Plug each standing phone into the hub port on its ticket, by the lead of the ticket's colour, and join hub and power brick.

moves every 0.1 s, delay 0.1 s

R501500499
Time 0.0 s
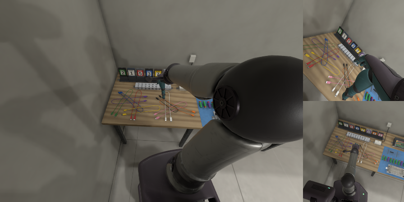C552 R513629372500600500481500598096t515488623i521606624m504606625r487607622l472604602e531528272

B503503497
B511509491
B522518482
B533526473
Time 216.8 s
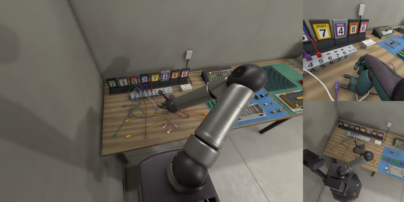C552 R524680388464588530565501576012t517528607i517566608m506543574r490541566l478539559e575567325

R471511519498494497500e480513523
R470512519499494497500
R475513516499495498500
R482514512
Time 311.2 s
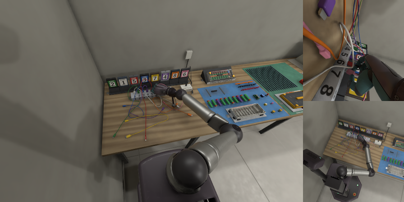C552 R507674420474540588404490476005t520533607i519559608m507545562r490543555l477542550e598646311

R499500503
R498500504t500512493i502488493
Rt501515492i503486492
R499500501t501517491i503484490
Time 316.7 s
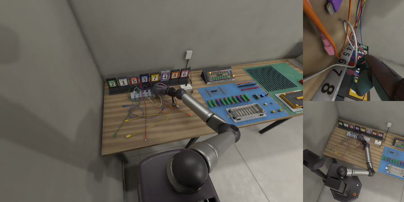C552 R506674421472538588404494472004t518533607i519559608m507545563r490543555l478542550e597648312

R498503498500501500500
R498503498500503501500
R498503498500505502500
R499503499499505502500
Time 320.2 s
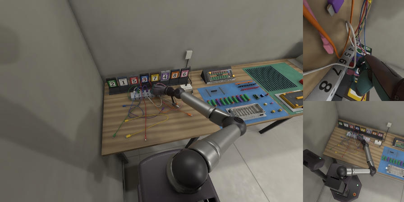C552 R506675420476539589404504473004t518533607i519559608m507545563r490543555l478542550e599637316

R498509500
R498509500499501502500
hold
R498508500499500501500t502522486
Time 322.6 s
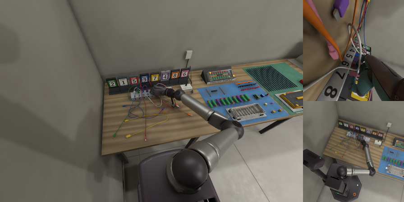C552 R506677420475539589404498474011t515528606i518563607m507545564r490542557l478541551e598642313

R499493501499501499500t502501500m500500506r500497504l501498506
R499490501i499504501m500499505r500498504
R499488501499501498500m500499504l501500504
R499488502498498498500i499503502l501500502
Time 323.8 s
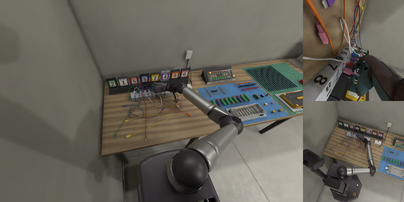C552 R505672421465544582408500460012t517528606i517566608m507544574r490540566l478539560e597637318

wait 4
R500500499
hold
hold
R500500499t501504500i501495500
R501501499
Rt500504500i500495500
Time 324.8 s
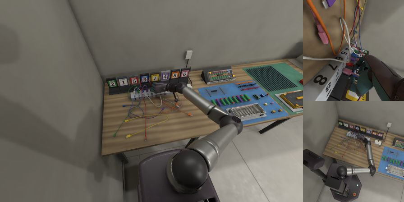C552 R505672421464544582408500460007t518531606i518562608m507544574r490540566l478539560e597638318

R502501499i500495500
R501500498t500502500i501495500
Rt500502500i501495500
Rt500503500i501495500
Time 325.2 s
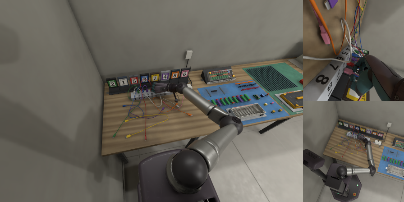C552 R506672421464544582408500460002t518534606i519557608m507544574r490540566l478539560e597638317

Rt500503500i500495499
Rt500503500i500500499
Rt500504500
Rt500504500i500501500
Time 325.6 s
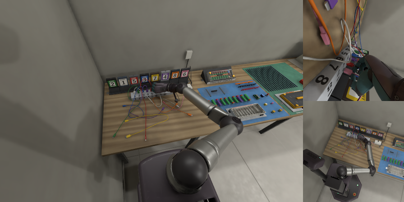C552 R506672421464544582408500460000t517536606i519555608m507544574r490540566l478539560e597638317

Rt500504500
Rt500504500
Rt501505500
R499502500
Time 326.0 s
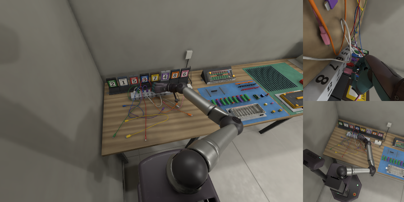C552 R506672421464544582408500460000t517539607i519556609m507544575r490540566l478539560e597638317

R500505500t501505499
R499508499t501503497i501495497
R500509499t503511492i503487492m500500497r500500498l501500498
R500509499t505519486i505480486r500500497l501500497
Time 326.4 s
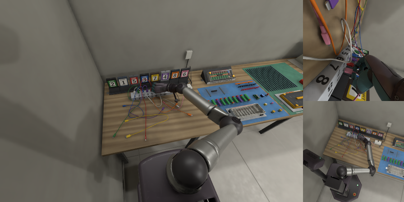C552 R506672421464544582408500460000t516541606i519556608m507544574r490540566l478539560e597638318

Rt505523482i505478483m500500497r500500497
Rt505521484i504481486m500500497r500500497l501500497
Rr500500497
Rm500500497r500500497l500500498
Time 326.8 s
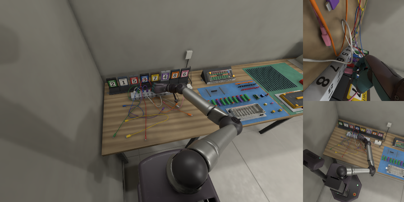C552 R506673421464544582408500460000t516544604i519553606m507545571r490540562l479539556e597639318

Rm500500497r500500497l500500498
Rm500500497l500500498
Ri504480486m500500497r500501498l500501498
Rm500500497r500501498l500501498
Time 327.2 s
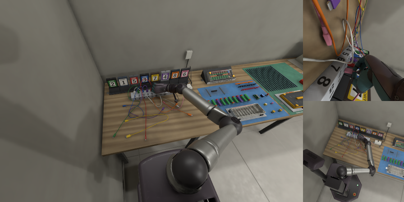C552 R506673421464544582408500460000t516544605i519553606m507545567r490540559l479539553e597639318

Rm500500497
Rt505521484m500500497r500501499l500501499
Rl500501499
R502505499r499501499l500501499
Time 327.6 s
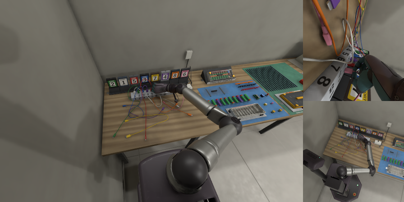C552 R506673421464544582408500460000t516544605i519553606m507545563r490541557l478541552e597639318

R503506499r499501499
Rr500502499
R504507500i505479485
R504508500r500501500
R504508500t506521483
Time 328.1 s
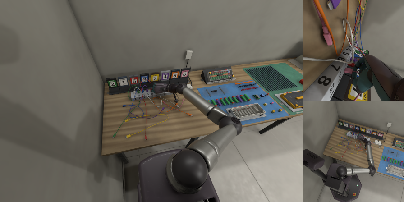C552 R506674421464544582408500461000t516544605i519553606m507545563r490543556l478542551e597639318

R503508499
hold
R503508499
hold
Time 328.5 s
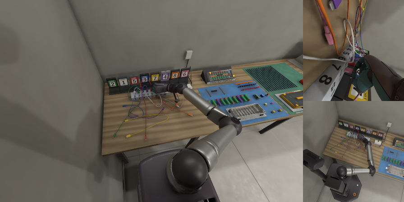C552 R507674422464544582408499461000t516544605i519553606m507545563r490543556l478542551e597639318

hold
R503507499t505518486i504482487m500500501l500500501
R502505499t503506495i502493495m500501503r500499502l501499503
R502504499t502490501i499508500m500497507r500499505l501498507
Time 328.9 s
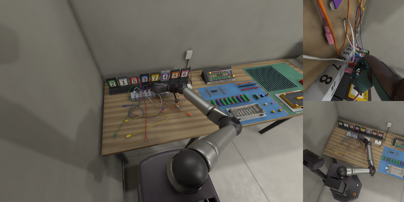C552 R507674422464544582408499461000t516544605i519553606m507545563r490543556l478542551e597639318

R502504498t500483502i497513502m499500507r500498506l500498505
R502504497t500483502i496515502m499500506
Rt500491501i497514502m500500506r500500502l500500502
Rt500498500i497511502m500499506r500500502
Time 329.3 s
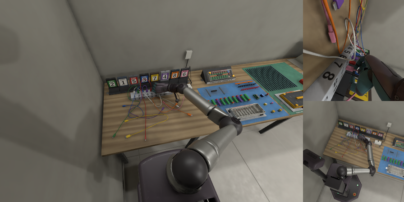C552 R508674422465544582408500461011t517528607i518563607m506545572r490541562l478539557e596639317

Rr500500502l501500502
Ri499502501r500500502
Ri500497500r500500502
Ri500496499r500499501
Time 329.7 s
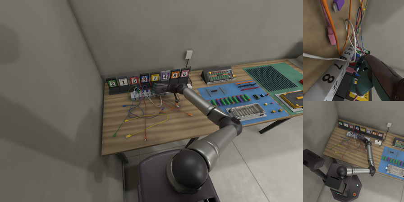C552 R507674421464544582408500460015t517527607i517571609m506543576r490541565l479539559e597639317

Ri500496499m500501500r500499501
Rm500500499
Ri500498500
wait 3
Rm500500499
hold
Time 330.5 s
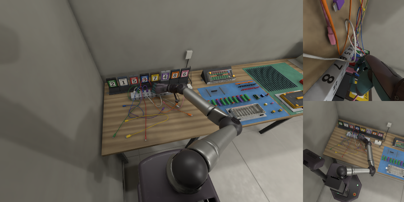C552 R507674421464544582408500460012t517528606i517567608m506543575r490540566l479539559e597640317

R500499498
R501498496
R503494492
R505490488
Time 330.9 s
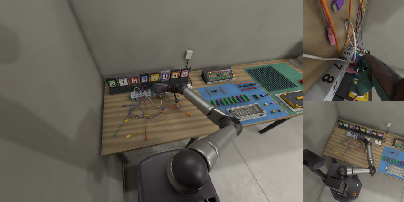C552 R507674421464544582408500460012t517528606i517566608m506543574r490540566l479539559e597639317

R507484483
R509478478
R508473473498500499500
R507469470495501498500
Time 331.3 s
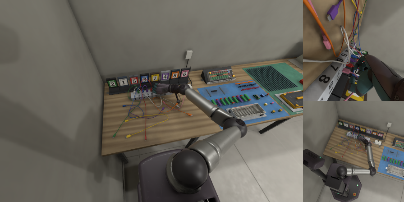C552 R509669415465544582408500460012t517528606i517566608m506543574r490540566l479539559e602635312

R503470467491502496500
R498473464486503495500
R493478461482504493500
R489482459480505492500
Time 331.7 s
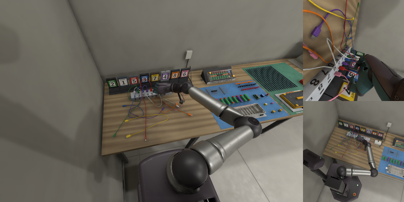C552 R510661405468554578407500462012t517528606i517566608m506543574r490540566l479539559e606616309

R486486455478506491500
R484488452477506492500
R483490449477506492500
R483492447476506492500
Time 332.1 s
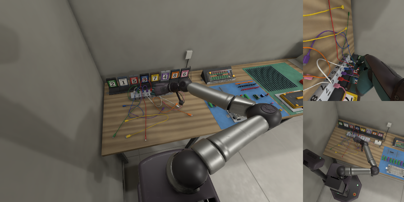C552 R506657391478573565405499468012t517528606i517566608m506543574r490540566l479539559e602591309

R482494446476506492500
R482497444476506493500
R482500443476506493500
R482503443476506494500
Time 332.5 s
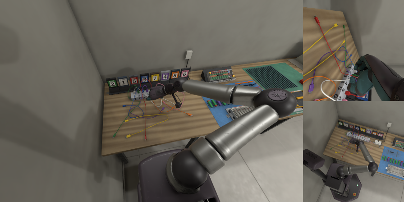C552 R501656374488589545403500475012t517528606i517566608m506543574r490540566l479539559e594573308

R483506445476506494500
R483510446476506495500
R484514448476506495500
R485518450476506495500
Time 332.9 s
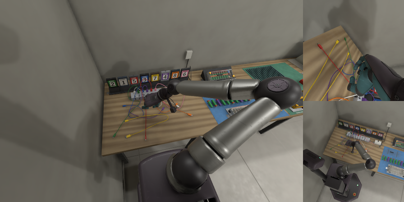C552 R496658356495598521402499481012t517528606i517566608m506543574r490540566l479539559e587564310

R486522453476506496500
R487526456476506496500
R489530461476506497500
R490532466476506497500
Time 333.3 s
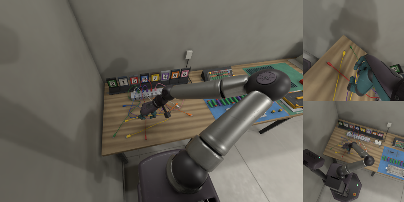C552 R492664343500600499401500487012t517528606i517566608m506543574r490540566l479539559e583564315

R493532472479505498500
R494530477482504498500
R496524483486503499500
R497518488490503499500
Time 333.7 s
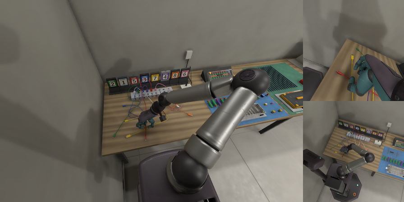C552 R489674332501597475400499493012t517528606i517566608m506543574r490540566l479539559e580571324

R499510493494502499500
hold
hold
hold
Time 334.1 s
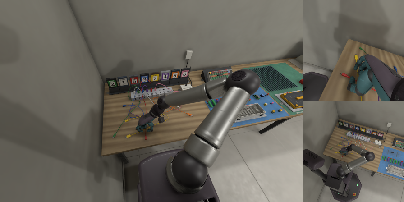C552 R488679329501594466400500495012t517528606i517566608m506543574r490540566l479539559e579575328

hold
R498504496t500505500i501495500
R496507493500501500500
R493511489500502500500
R492513487t500500499i500499500
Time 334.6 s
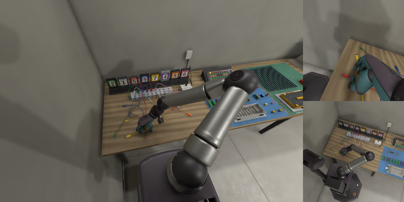C552 R487680328501594466400500496006t517532607i518562608m506543574r490540566l479539559e578576329

R491514486500502500500t501503498i501495498m500500499r500500499l500500499
R492514486500502500500t500501500i500499500m500501500r500500501l500500501
R494512490t501504498i501494497m500500499r500500499l500500499
R497510494t499499501i499502501m500500501r500500501l500500501
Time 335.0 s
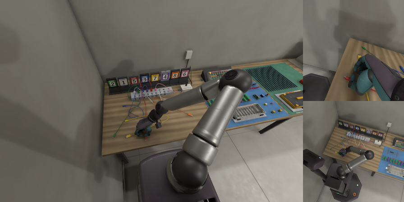C552 R485685324501594465400500498003t518534606i519559607m506544574r490540566l478539559e576577332

R500507497
R502504498
R504502499
R505500499
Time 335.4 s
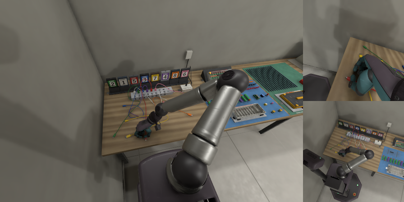C552 R484687323501594465400500499004t517533606i518561608m506543574r490540566l478539560e575579334

R507500499t500500501
R507500500
R507501500t501499501
R507502500
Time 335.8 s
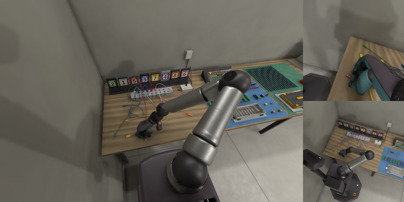C552 R486687323501594466400500499003t517534606i518561608m506543574r490540567l478539560e576579333

R507504500
R507505499
R507504500t499497502
R507504500
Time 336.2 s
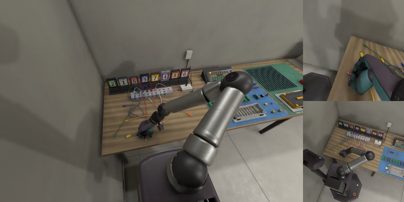C552 R488688323501594466400500499001t519537604i518561608m506543574r490540567l478539560e578580332

R507505500t498494504
R506506499
R504507499t498496503
R502504499t499500500
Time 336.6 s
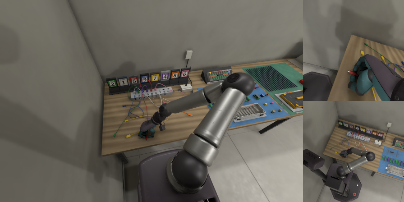C552 R490689323501594465400500499006t517531608i518561608m506543574r490540567l478539560e579580331

Rt500502499
hold
R500501499t500502499
hold
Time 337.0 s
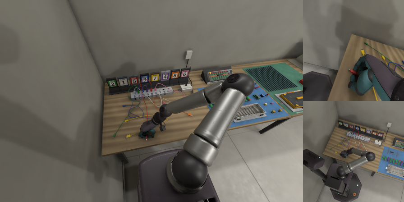C552 R491690323501594465400500499005t517532607i518561608m506543574r490540567l478539560e580581331

Rt500501499
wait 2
R500497499t500500501
R500493499
R501490499
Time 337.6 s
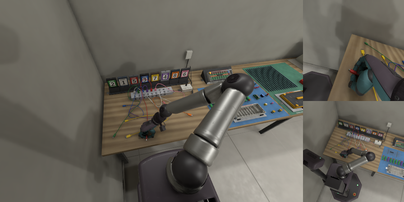C552 R491690323501594466400500499004t517534606i518561608m506543574r490540567l478539560e580581331

R502489499
R506491500
R509495500
R508499500
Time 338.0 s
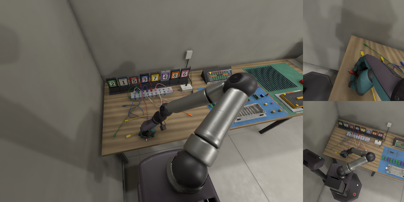C552 R491687323501594466400500499004t517534607i518561608m506543574r490540567l478539560e581579329

R506502499
hold
R501502499
R499501499
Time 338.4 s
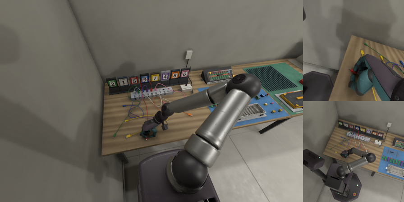C552 R493687323500594465400500499004t517534607i518561608m506543574r490540567l478539560e582579328

R497501499
R495501499
R493501499
R493502499
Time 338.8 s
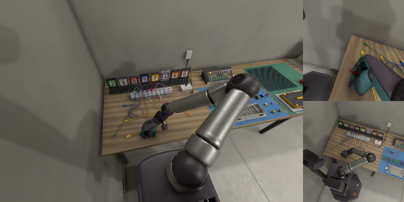C552 R492687323500594465400500499003t517534607i518560607m506543574r490540567l478539560e581579329

R493503499
R493504499
R493505499
R494505499i499503503
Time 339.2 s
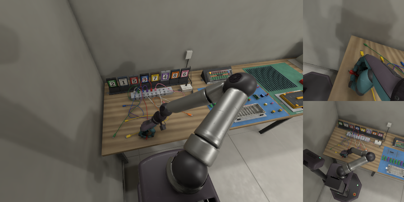C552 R490688323500594466400500499003t517534607i518559606m506543574r490540567l478539560e580580330

R496506499
R496504499i500500501
R496503499i500499499
R497502499
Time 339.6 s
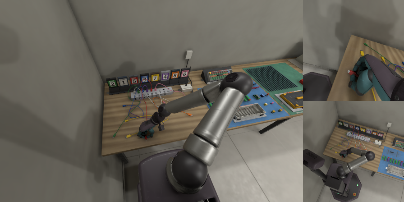C552 R489689323501594465400500499004t517534607i518562609m506543574r490540567l478539560e578581332

R498502499
hold
hold
R500497499i500499500
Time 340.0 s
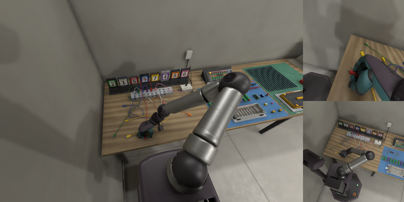C552 R488690323501594465400500499004t517533607i518561608m506543574r490540567l478539560e577581333

R501494499t501503498i501496498m500500499r500500499l501500499
R502490499t501508496i502492496m500500497r500500497l501500497
R504489499t501512494i502489494m500500497
R508491500t499498502i499502502m500500501r500500501l500500501
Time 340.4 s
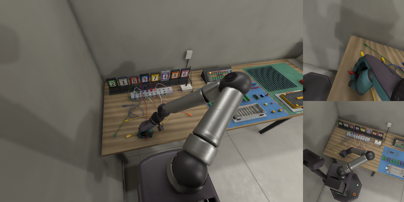C552 R488689323501594466400500499000t518536605i519557606m506543573r490540565l479539559e578580332

R511494500i499503502l500500502
R510497499t500496502i499504502
Rt500498501i499502501
Rt500500499i500499500
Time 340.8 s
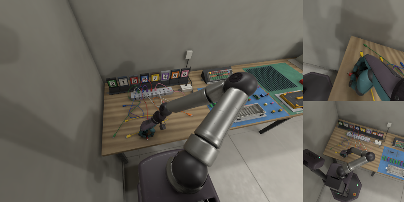C552 R491686323501594466400500499002t517535607i518560608m506543574r490540566l479539559e580579329

Rt500501499i500499499
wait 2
R504500499
R508500499
R510500499
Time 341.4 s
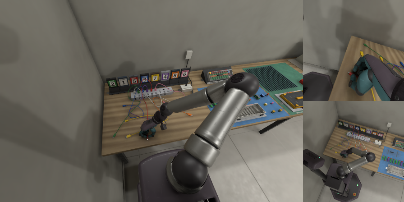C552 R492686323501594466400500499002t517535606i518559607m506543574r490540566l479539559e581579329

R509500499
R506501499
R503503499
hold
